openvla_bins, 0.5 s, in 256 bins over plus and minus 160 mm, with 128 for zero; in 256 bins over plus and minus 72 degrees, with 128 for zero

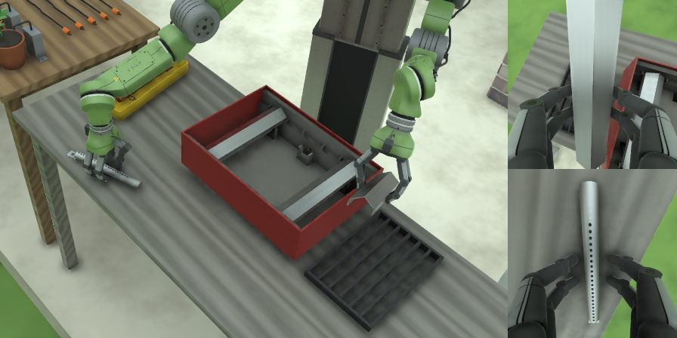R -400 -2 1676, -8 69 72, -48 61 -63, 42, tips 18 -29 146, 18 29 146, -18 29 146, -18 -28 146. L 277 48 1389, -26 92 30, -88 -35 32, 49, tips 18 32 146, 18 -33 146, -18 -33 146, -18 32 146. Base. Camera 1263, 8 -68 -73

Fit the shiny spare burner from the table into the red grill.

129 128 129 128 128 128 52 128 135 129 128 121 129 128 121 129 128 134 129 128 128 128 128 128 128 69 128 128 128 128 128 128 128 128 128 128 128 128 128 128 128
